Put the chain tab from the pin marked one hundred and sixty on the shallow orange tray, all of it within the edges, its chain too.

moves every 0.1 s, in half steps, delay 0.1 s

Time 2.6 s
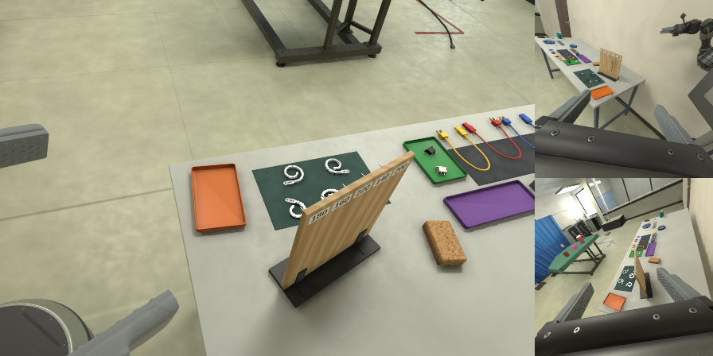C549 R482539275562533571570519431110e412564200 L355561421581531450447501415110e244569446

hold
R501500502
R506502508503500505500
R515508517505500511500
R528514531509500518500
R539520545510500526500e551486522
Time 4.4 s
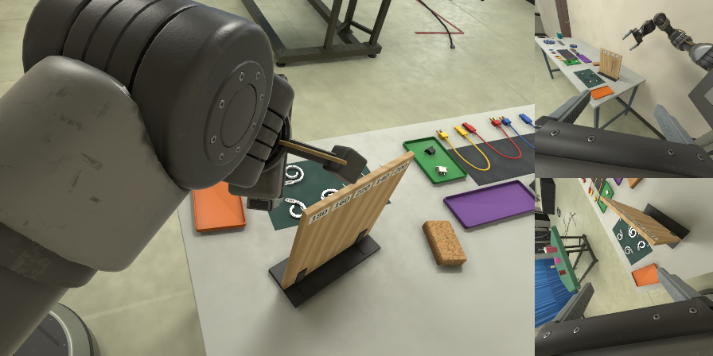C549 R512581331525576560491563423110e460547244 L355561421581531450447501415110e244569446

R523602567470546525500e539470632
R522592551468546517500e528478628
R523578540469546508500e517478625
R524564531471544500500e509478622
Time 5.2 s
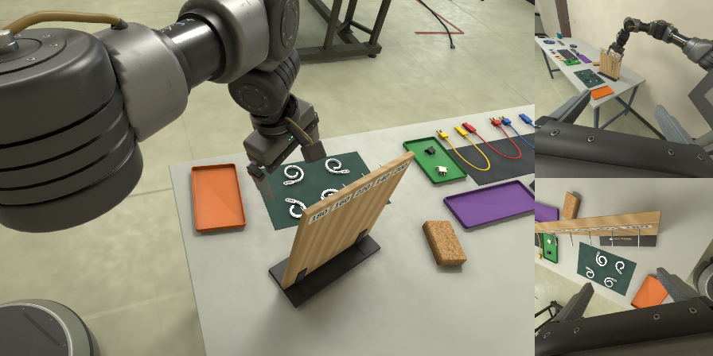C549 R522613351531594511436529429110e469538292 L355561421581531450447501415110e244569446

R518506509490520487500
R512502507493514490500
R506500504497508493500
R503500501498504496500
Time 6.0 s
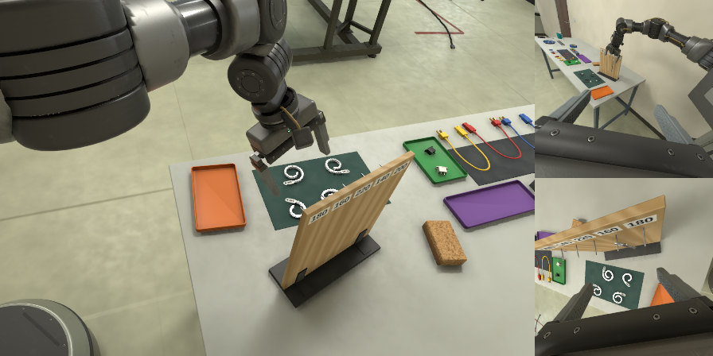C549 R526615353540592497427530438110e467537305 L355561421581531450447501415110e244569446

R520516486502506495460
R531524476504512489460
R537526471505512487460
R536524469504510489460
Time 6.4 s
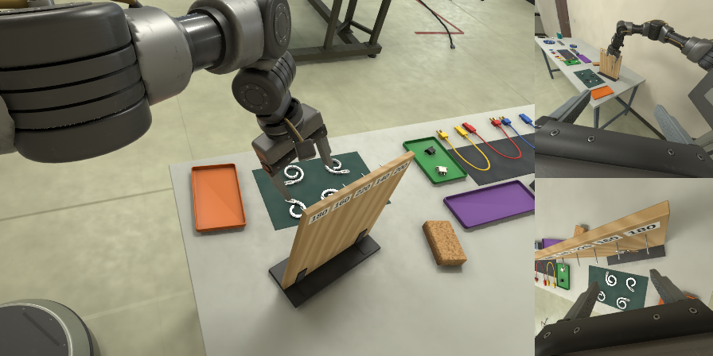C549 R530619350544590497426535443080e468539304 L355561421581531450447501415110e244569446

R533520471504506494472
R526514476503504496500
R520510477
R517506481
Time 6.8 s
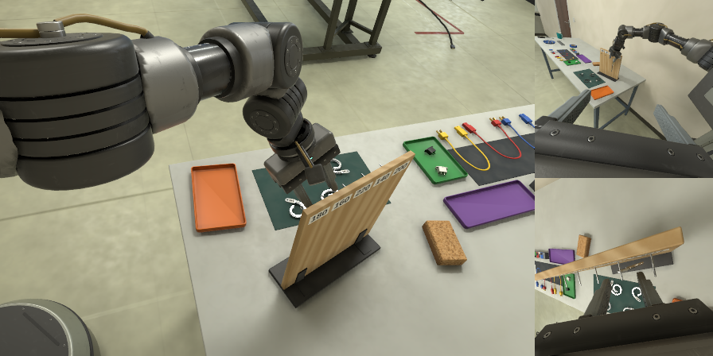C549 R537623344548588497425539447045e469543301 L355561421581531450447501415110e244569446

R513506485
R507504492
hold
hold
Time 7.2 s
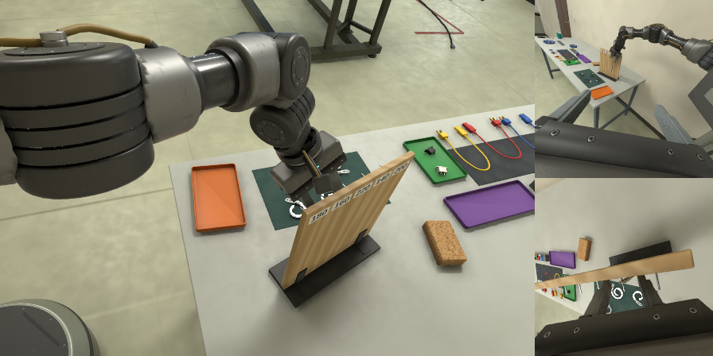C549 R539623342548588497425539447045e469544300 L355561421581531450447501415110e244569446

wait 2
R500500500500500500460
R500500500500500500460
R500500500500500500460
hold
R500498500500500500470
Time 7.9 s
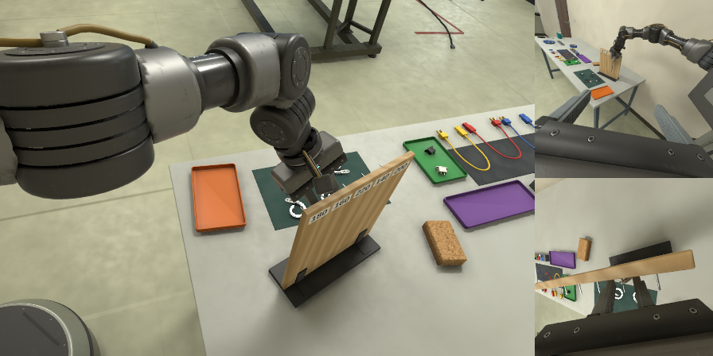C549 R539624342548588497425539447016e469544300 L355561421581531450447501415110e244569446

hold
R500500500
hold
R498500501
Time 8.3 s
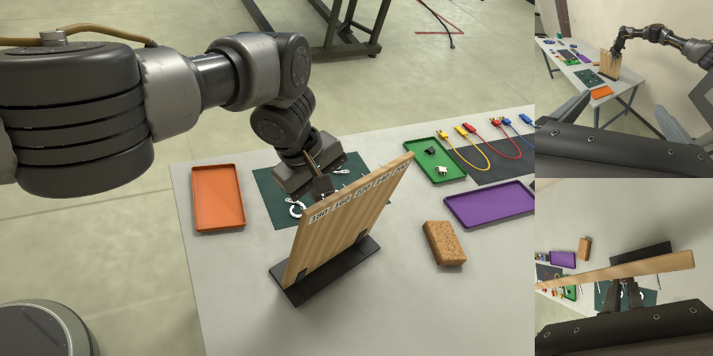C549 R539623342548588497425539447012e469544300 L355561421581531450447501415110e244569446

R493498508
R484498518
R479498530
R474498534e496490524
